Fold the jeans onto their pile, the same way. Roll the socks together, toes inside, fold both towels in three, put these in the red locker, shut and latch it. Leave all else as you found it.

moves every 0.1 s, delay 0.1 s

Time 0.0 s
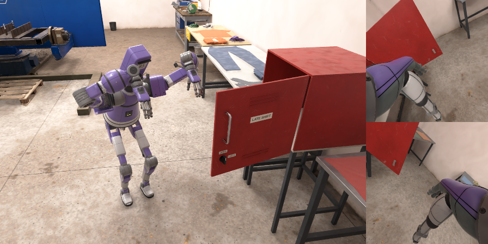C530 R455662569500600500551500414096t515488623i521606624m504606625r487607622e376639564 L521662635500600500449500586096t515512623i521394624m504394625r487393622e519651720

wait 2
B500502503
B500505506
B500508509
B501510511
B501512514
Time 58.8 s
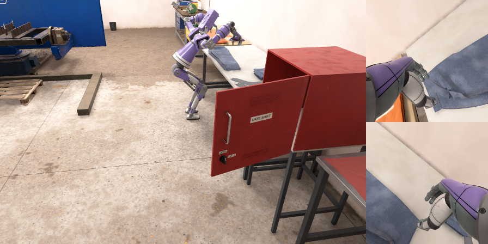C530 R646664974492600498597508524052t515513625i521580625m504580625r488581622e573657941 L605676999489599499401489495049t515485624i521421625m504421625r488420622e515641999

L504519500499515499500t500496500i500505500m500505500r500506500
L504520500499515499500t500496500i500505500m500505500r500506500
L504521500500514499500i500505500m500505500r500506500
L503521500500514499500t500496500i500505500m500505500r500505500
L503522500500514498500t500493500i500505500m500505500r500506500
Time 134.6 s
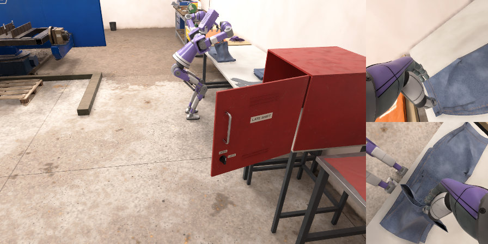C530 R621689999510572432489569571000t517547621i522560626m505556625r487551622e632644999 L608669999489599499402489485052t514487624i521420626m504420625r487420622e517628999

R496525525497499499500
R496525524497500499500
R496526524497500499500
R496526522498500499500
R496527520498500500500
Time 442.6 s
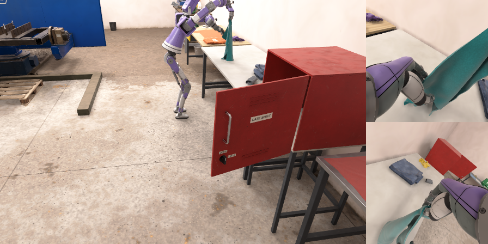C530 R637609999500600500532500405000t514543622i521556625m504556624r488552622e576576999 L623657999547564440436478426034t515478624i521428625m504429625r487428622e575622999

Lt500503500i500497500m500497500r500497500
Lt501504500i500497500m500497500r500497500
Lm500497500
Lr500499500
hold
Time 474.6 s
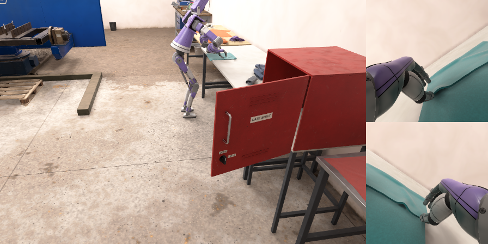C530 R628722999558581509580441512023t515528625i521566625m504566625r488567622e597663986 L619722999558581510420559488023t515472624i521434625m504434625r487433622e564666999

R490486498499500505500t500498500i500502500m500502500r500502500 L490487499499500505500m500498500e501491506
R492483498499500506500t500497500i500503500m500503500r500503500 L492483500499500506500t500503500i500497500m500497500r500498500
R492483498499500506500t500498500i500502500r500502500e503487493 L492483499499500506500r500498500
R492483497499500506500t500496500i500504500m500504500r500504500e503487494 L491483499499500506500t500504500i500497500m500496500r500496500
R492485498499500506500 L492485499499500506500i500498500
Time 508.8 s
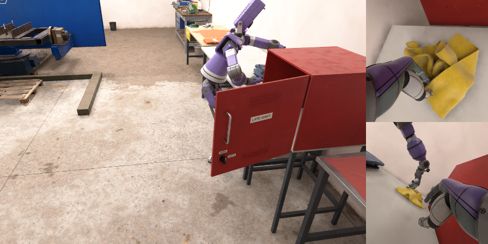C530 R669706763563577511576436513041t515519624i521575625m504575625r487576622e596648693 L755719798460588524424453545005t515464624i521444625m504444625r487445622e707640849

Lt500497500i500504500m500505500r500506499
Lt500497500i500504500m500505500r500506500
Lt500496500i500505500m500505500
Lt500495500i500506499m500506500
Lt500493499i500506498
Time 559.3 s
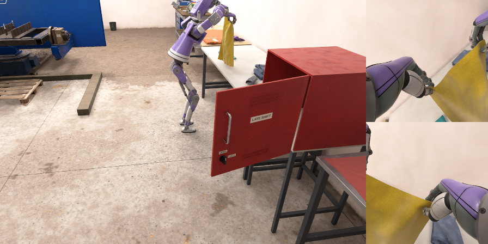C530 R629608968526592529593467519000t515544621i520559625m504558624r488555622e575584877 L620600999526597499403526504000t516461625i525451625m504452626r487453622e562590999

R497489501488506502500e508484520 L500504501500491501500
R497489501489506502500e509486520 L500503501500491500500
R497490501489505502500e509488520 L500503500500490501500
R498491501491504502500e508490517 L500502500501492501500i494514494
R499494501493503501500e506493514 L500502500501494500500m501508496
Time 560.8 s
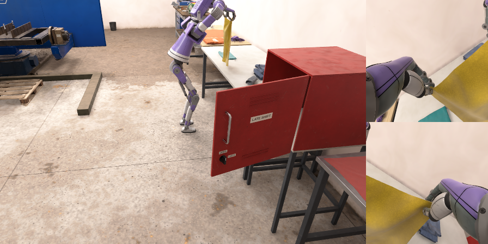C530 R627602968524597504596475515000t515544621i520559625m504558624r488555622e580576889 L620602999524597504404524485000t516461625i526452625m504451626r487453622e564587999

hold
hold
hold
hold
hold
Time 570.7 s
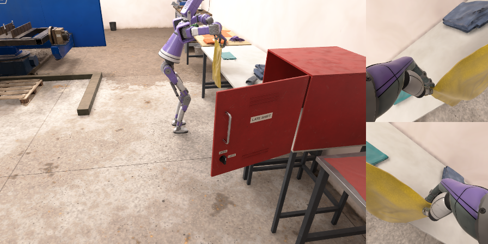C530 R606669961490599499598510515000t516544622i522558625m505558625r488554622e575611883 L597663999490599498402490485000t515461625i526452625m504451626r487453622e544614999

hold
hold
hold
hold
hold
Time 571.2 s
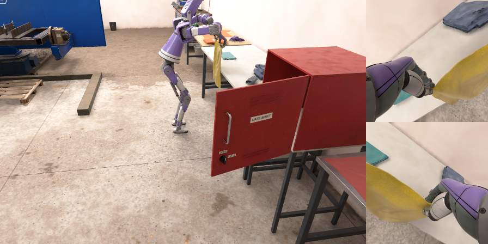C530 R606669961490599499598510515000t516544622i522558625m505558625r488554622e575611883 L597663999490599498402490485000t515461625i526452625m504451626r487453622e544614999

hold
hold
hold
hold
hold
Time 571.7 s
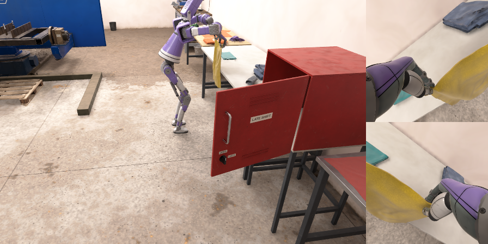C530 R606669961490599499598510515000t516544622i522558625m505558625r488554622e575611883 L597663999490599498402490485000t515461625i526452625m504451626r487453622e544614999

hold
hold
hold
hold
hold
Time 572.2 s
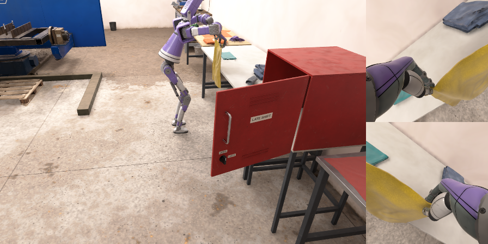C530 R606669961490599499598510515000t516544622i522558625m505558625r488554622e575611883 L597663999490599498402490485000t515461625i526452625m504451626r487453622e544614999

hold
hold
hold
hold
hold
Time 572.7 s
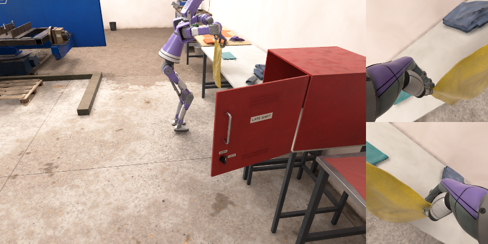C530 R606669961490599499598510515000t516544622i522558625m505558625r488554622e575611883 L597663999490599498402490485000t515461625i526452625m504451626r487453622e544614999

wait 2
B505500500
B517500500
B533500500
B547499500
B555499500
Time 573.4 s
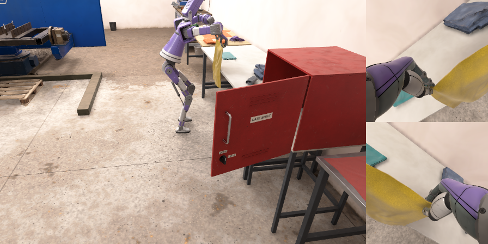C530 R614669963490600499598510515000t516544622i522558625m505558625r488554622e587611885 L605662999490600499402490485000t515461625i526452625m504451626r487453622e557614999

B558500501
B558500501
B553499500
B543499500
B528500500
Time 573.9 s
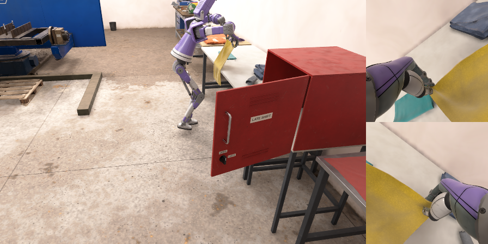C530 R645669967490599499598511516000t516544622i522558625m505558625r488554622e616611889 L636663999490599498402490484000t515461625i526452625m504451626r487453622e585614999

B512500500
hold
hold
hold
hold
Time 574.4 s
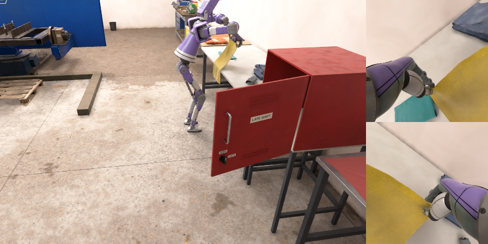C530 R648669968490599499598510516000t516544622i522558625m505558625r488554622e618611889 L640663999490599498402490484000t515461625i526452625m504451626r487453622e587614999

hold
hold
hold
hold
hold
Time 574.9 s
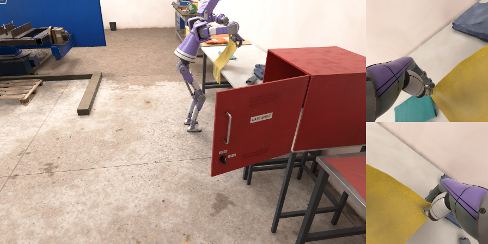C530 R649669968490599499598510516000t516544622i522558625m505558625r488554622e618611889 L640663999490599498402490484000t515461625i526452625m504451626r487453622e588614999

hold
hold
hold
hold
R505504501 L506505501
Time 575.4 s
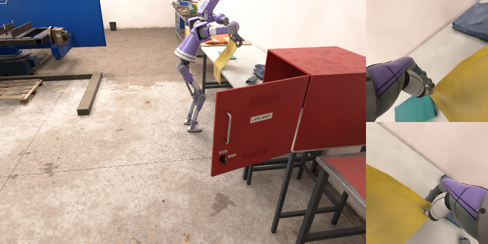C530 R649669968490599499598510516000t516544622i522558625m505558625r488554622e618611889 L640663999490599498402490484000t515461625i526452625m504451626r487453622e588614999

R510508501500500501500 L512510502500500501500
R515513502500500502500 L518515504500500502500
R518515503499500502500 L522517505499500502500
R519516503499500502500 L523518505499500502500
R519515503500500502500 L523518505500500502500
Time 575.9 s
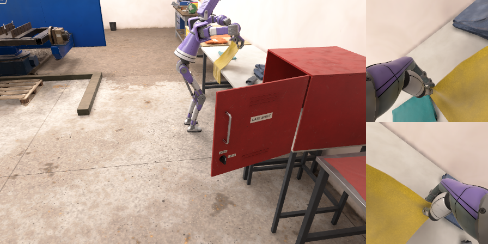C530 R656675969487599498598513515000t516544622i522558625m505558625r488554622e621614893 L648670999487599498402487484000t515461625i526452625m504452626r487453622e591619999

R519516502500500502500 L523519504500500502500
R519516502 L523519504
R520516503500500502500e507505510 L523519504499500501500e509506492
R520516503500500502500 L523519505499500502500
R521516503500500502500 L524518505500500502500
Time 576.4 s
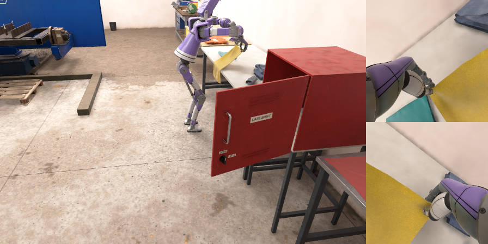C530 R666683970482598497597518515000t516544622i522558625m505558625r488554622e625618898 L660680999483598497403483485000t515461625i526452625m504452626r487453622e596623999

R521516503 L523518504500500502500
R521517503500500501500 L523519503
R521517504 L523519503
R520516504 L523519504
R520515503500500499500 L523518504
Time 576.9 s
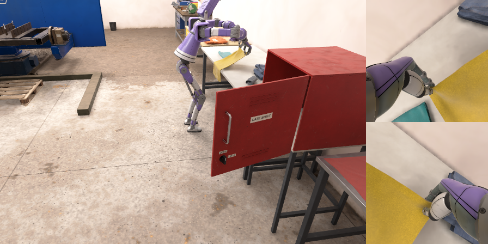C530 R677692972480598497597520516000t516544622i522558625m505558625r488554622e629624904 L673690999480598497403480485000t515461625i526452625m504452626r487453622e602629999

R521516503500500498500 L522518503500500498500
R521517504e505507514 L522518503
R521517503500500498500 L522519504500500498500
R522516503500501497500 L523519504500500497500e510508484
R522517503 L523519504
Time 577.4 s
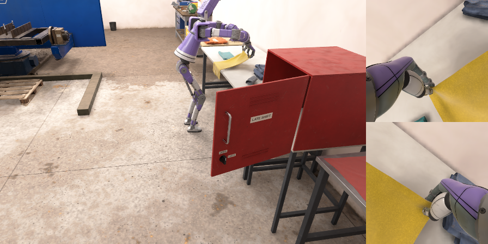C530 R688701973482598497597518516000t516544622i522558625m505558625r488554622e631629912 L685700999482598497403482485000t515461625i526452625m504452626r487453622e607634999

R522517504501500498500 L523519503501500498500
R522518504501500498500 L522520503501500498500
R522516503500500497500 L522518503500500497500
R518513503 L517515503
R513510502 L512511502
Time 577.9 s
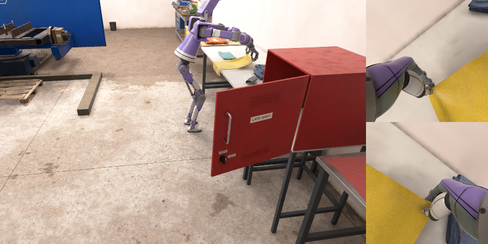C530 R700710975485599497598515515000t516544622i522558625m505558625r488554622e633636922 L697710999485599497402485485000t515461625i526452625m504452626r487453622e612641999

R506505501 L507505501501500499500
R502501500
R500499500500500499500
R500500500 L500500500500500499500
hold
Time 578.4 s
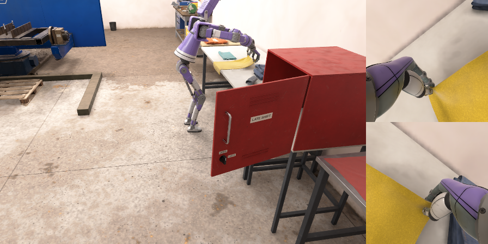C530 R702712976486599497598514515000t516544622i522558625m505558625r488554622e633637923 L699712999486599498402486485000t515461625i526452625m504452626r487453622e613642999

hold
hold
hold
hold
hold
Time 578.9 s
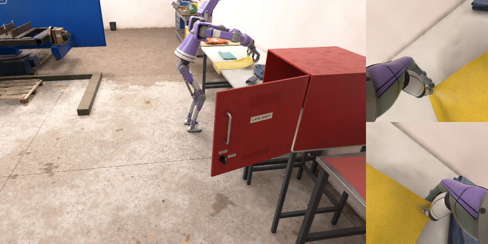C530 R702712976486599497598514515000t516544622i522558625m505558625r488554622e633637923 L699712999487599498402486485000t515461625i526452625m504452626r487453622e613642999

hold
hold
hold
hold
hold
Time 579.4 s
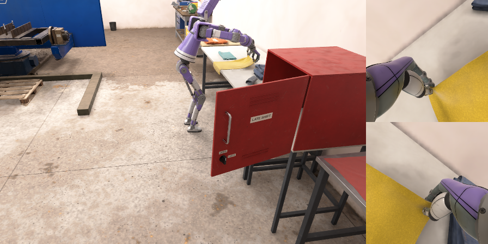C530 R702712976486599497598514515000t516544622i522558625m505558625r488554622e633637923 L699712999487599498402486485000t515461625i526452625m504452626r487453622e613642999

hold
hold
hold
R506500501501500499500 L505500501
R512500502 L509500502500499499500
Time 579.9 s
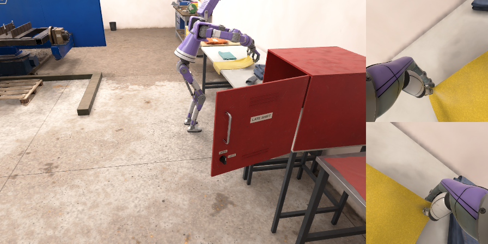C530 R703712976487599498598514515000t516544622i522558625m505558625r488554622e633638924 L699712999487599498402486485000t515461625i526452625m504452626r487453622e613642999

R514500503500500499500 L511500502
R514500503500500498500 L511500502500500498500
R514500503 L512500501
R512500502501500498500 L510499502501500498500
R504497501501500498500 L503494500501500498500
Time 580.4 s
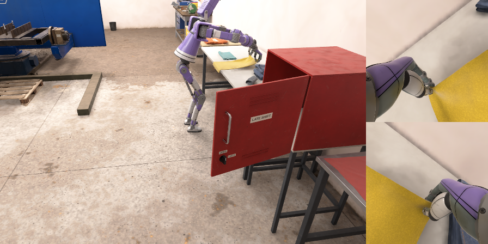C530 R710712977489599499598511516000t516544622i522558625m505558625r488554622e633640931 L705712999489599498402488484000t515461625i526452625m504452626r487453622e615644999

R495493499500500497500 L494488499501500497500
R488489498500500496500e501485479 L487483499500500497500
R484488497500500496500 L482482498500500497500
R482490497501500496500 L480483497501500496500e488484533
R481492497501500496500 L479485496501500496500e488485530
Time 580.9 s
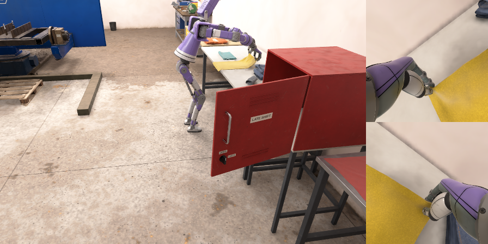C530 R706708976495600499599505516000t516544622i522559625m505558625r488554622e633634921 L701705999495600499401495484000t515461625i526452625m504451626r487453622e611637999

R481491497501500496500 L477487496500500496500e487489527
R479492496501500496500 L476488496500500495500e485492525
R478492496501500495500 L475489496500500495500
R478495496501500495500 L474492496501500495500
R478496497501500495500 L474494496501500495500
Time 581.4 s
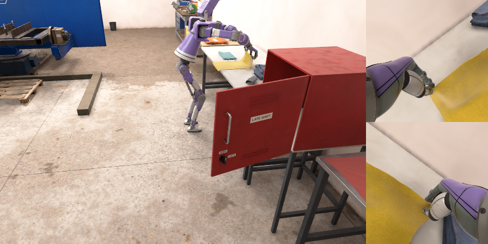C530 R695703975505600501599495515000t516544622i522559625m505558625r488554622e630631909 L688698999505600500401505484000t515461625i526452625m504451626r487453622e603633999

R478497497501500495500 L474496495501500495500
R477500496501500494500e494501485 L473500496501500494500
R477502496501500493500 L473502496501500493500e487503514
R477503497501500492500 L473504496501500493500
R477505496501500492500 L474504495501500493500
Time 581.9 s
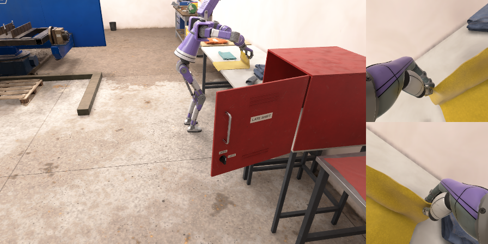C530 R684703973517598503597482515000t516545622i522559625m505558625r488554622e626633900 L674697999517598503403517484000t515461625i526452625m504451626r487453622e595635999

R478505496501500492500 L473506495501500492500
R478506496501500492500 L473508496501500492500
R478507497501500492500 L475509496502500492500
R479509497501500492500e495511495 L476509496502500492500e491511504
R480511497501500492500 L476512496501500492500e492512503
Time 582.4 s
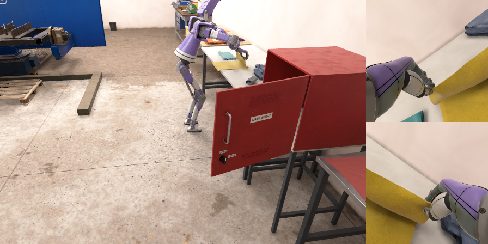C530 R672705971532594505593467515000t516545622i522559625m505558625r488554622e623640895 L661701999532595505407532485000t515461625i526452625m504451626r487453622e589642999

R481512497502500492500 L478514496501500492500
R481516497502500492500 L478517496501500492500
R482517497501500492500 L479518496501500492500
R482517498501500492500 L479520497502500492500
R482517497501500492500 L480521496502500492500
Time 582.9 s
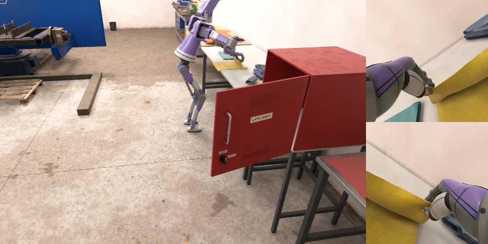C530 R663713970546588507587453514000t516545622i522559625m505558625r488554622e619650894 L649709999546589507412546485000t515461625i526452625m504451626r487453622e585652999

R483516497501500493500e495517504 L481520496501500493500e495518495
R484516497501500493500e496516505 L482521497501500493500e495517494
R486515498501500493500e495516505 L483521498501500493500e495518493
R486516498501500494500e494517505 L484522497501500494500
R489513498501500495500 L488517498501500495500
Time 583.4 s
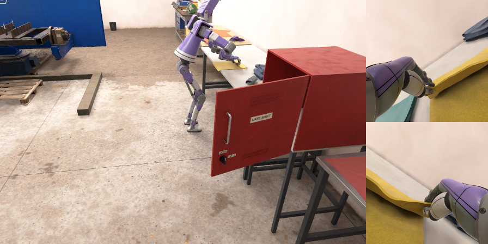C530 R654721968557581509580442513000t516545622i522559625m505558625r488554622e616659896 L640719999557582509419558487000t515461625i526452625m504451626r487453622e582662999

R492510499501500496500 L491513499501500497500
L495508499500500498500
R499501500
L500500500
hold
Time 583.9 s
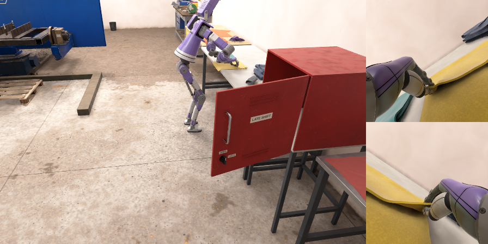C530 R652724968561579510578438512000t516545622i522559625m505558625r488554622e615662897 L637724999561579510422562487000t515461625i526452625m504451626r487453622e581665999

Rt502512495
Rt501510496i499490497m500495498 Lt502482493i494509496m500504497r500498500
R500499500 L500499500t500490497i494502499m500500498r500496500
R500498500t501505498i499492498m500497499r500502500 L500498500t500502499i497494500m500492499r500493499
R500498499499500500500t500496501i499498499m500500499r500505500 Lt502497499i499496500m501497499r500496500
R500498499t500488502i500503500m500504500r500508500 L500498500t503503499i499492498m501494499r500493500
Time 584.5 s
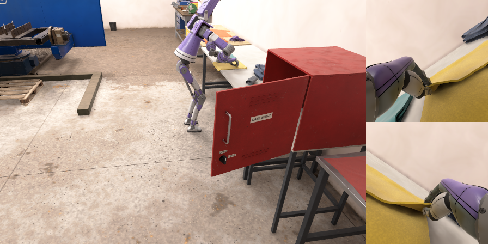C530 R652723968561579510578438512000t515543622i521559625m504558625r488556622e615662897 L637723999561579510422561487001t514461624i522447626m504445625r487447621e581665999

Rt500489502i500502500m500502500r500505500 Lt502502500i498494499m501497500r500496500
R500498500t500487502i500506501m500506501r500507500 L500498501t502509500i498490499m500491500r500492500
R499498500500500501500t500495501i500503500m500503500r500503500 Lt500505500i500496500m500496500r500495500
R494499499t500496500i500503500m500504500r500504500 L496499499500501501500t499507500i501495501m500494500r500493500
R487499498500500501500t500499500r500501500 L491499498m500497500
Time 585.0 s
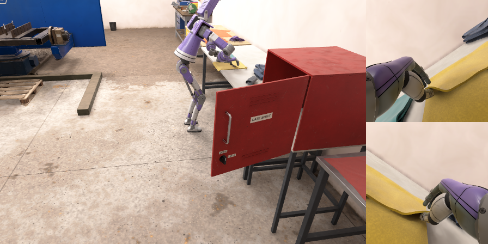C530 R651722968560579509578439512019t515529625i521564625m504564625r487564622e615661896 L636722999560579509422561488017t516469624i521437625m504437625r487438621e580665999

R483499497500500502500i500502500r500501500e498502498 L489499498500500502500r500496500
R483500498t500499500r500501500 L489500498t500502500i500499500m500499500
R484500498499500501500e493506496 L489500499500500502500
R484499497499500502500t500498500i500502500m500502500r500503500e489507492 L489498499500500502500t500503500i500497500m500497500r500497500
R487493497499500504500t500497500i500503500m500503500e492501491 L491493499499500503500
